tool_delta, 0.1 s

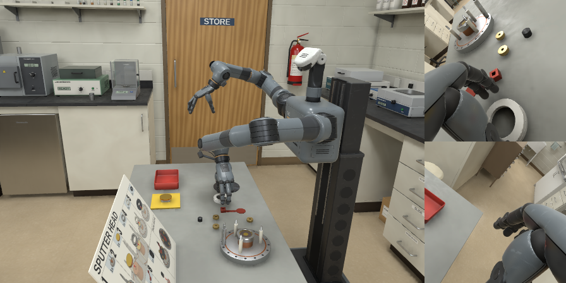R -48 391 1618, 0 100 1, -99 0 -10, 96, tips 17 -13 122, 29 106 123, 6 107 125, -18 107 121. L 51 655 1207, 0 100 1, -26 -1 97, 81, tips 17 1 123, 28 -94 125, 6 -98 125, -13 -40 66. Base. Camera 681, 1 33 95, 100 -2 0

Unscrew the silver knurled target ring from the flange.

R500499500 L501482475500500508499t500500500i500500500m500502500r500499499 B500500500
